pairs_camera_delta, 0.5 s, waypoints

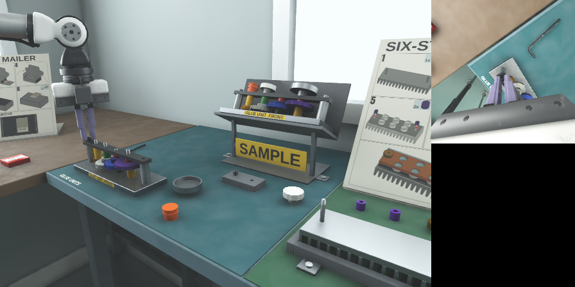R -298 -22 727, 4 95 30, 87 -18 46, 8. Base. Camera 269, -4 -95 -30

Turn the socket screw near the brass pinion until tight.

position x=+0 y=+1 z=+0 rotation rx=+2.6 ry=+59.4 rz=+18.8 grip=-8 | base forward=+0 left=+0 turn_left=+0.0
